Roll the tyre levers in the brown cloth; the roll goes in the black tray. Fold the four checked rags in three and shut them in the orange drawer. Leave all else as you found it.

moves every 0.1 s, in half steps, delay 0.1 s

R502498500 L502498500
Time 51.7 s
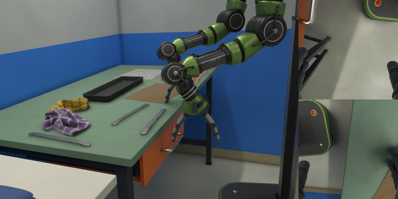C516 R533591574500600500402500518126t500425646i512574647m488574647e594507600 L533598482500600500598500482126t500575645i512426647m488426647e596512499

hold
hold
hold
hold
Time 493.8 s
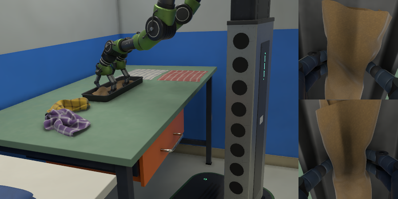C516 R452590665500600500593500462048t500468645i512533647m488534646e544496643 L436590628500600500408500538048t500532645i512466647m488466647e511509563

Rt500491500i500506500m500506500 Lt500509501i500494500m500495500
Rt500491500i500507500m500506500 Lt500510500i500494500m500494500
Rt500493500i500507500m500506500 Li500494500
Ri500506500 Li500497500
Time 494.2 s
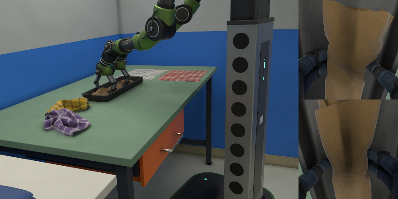C516 R452590665500600500593500462058t500462646i512536647m488538647e544497643 L436590628500600500408500538059t500539646i512462647m488462647e511509563

Rt500496500i500505500m500504500 Lt500501500i500499500
Rt500496500 Lt500499500
Rt500496500m500502500
Lm500501500
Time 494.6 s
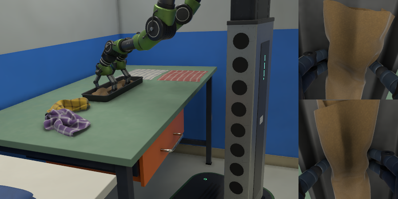C516 R452590665500600500593500462065t500460646i512542646m488541646e544497643 L436590628500600500408500538064t500541645i512460647m488460647e511509563

Rt500496500i500501500
Rt500495500
Ri500500499m500500501
Ri500499500
hold
Ri500499501m500499500
R500496500 L502494499
R500492500i500499500 L502490499
R501480502 L502478499
R502466503500502500500 L500468497
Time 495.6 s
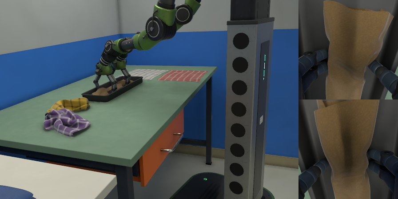C516 R452589665500600500593500462066t500458646i512540647m488541647e545497642 L436589628500600500408500538064t500541645i512460647m488460647e512509563

R504450509500506500500 L497454490500498500500
R510442520500512500500t500501500 L495444479500494500500
R519440533498518501500t500503500 L491440464502490499500
R526444545494522502500 L486444451506488498500
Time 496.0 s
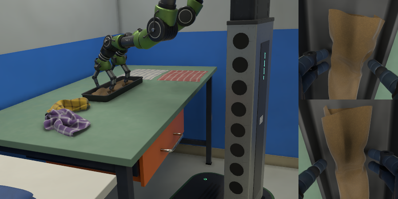C516 R452582667500600500591500459067t500456646i512540647m488541647e548499642 L435582626500600500407500537064t500541645i512460647m488460647e513510561

R533456555490524503500 L484454437509488496500
R538466562486522505500 L485468429512488493500
R543474568484522505500 L484474425515486494500
R545478568482520506500 L485480422517486493500
